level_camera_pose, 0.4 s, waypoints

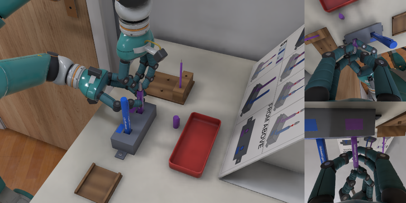R -52 557 543, 93 25 -27, 28 0 96, 7, tips 0 -13 145, 12 12 146, -12 12 146. L -50 506 545, -2 100 -2, -72 -3 -70, 0, tips 0 8 144, 12 -11 147, -12 -1 144. Camera 638, -2 72 69, 100 3 0
R487639386593525473528500596007t500500500i500500500m500500500 L487626386498600498428497430000t500500500i500500500m500500500

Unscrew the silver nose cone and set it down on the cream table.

R488639386593524474527500596000t500516493i500492497m500487494 L488627385498600498510498401000t500491495i500511496m500503499
